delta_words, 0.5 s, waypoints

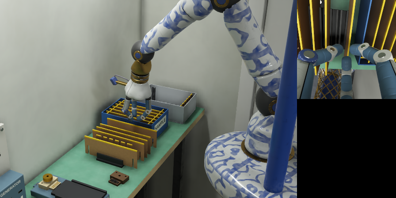R -36 690 1308, -10 99 13, 77 -1 64, 14, tips 0 -15 147, 13 7 147, -13 7 146. Base. Camera 808, 1 43 90, 100 -2 0

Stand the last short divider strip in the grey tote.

R left 72 down 2 near 84 ccw 24 close 1t500500500i500501500m500500500 B500500500
